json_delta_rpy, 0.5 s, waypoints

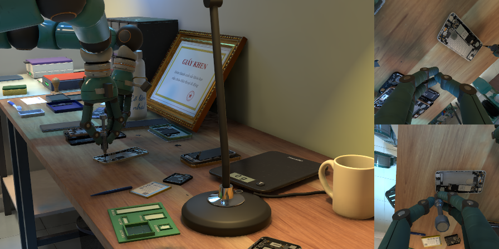R 508 -118 68, 0 -1 -100, 96 28 0, 4, tips 0 -11 145, 12 10 146, -12 11 146. L 581 20 56, -28 -12 -95, -70 -65 29, 0, tips 0 4 144, 12 -4 146, -12 -5 146. Base. Camera 172 -1256 391, 43 87 -25, 90 -45 -2

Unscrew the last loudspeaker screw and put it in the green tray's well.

{"right": {"position": {"x": 0.0, "y": 0.0, "z": -4.2}, "grip": 0.00, "thumb": {"thumb_x": 0.0, "thumb_y": 13.1, "thumb_z": -6.0}, "index": {"index_x": 0.0, "index_y": -10.0, "index_z": -4.0}, "middle": {"middle_x": 0.0, "middle_y": -12.9, "middle_z": -5.9}}, "left": {"position": {"x": 0.1, "y": 0.1, "z": 0.0}, "thumb": {"thumb_x": 0.0, "thumb_y": -1.6, "thumb_z": 0.1}, "index": {"index_x": 0.0, "index_y": 2.2, "index_z": -0.3}, "middle": {"middle_x": 0.0, "middle_y": 0.8, "middle_z": -0.3}}, "base": {"forward": 0.2, "left": 0.0, "turn_left": 0.0}}
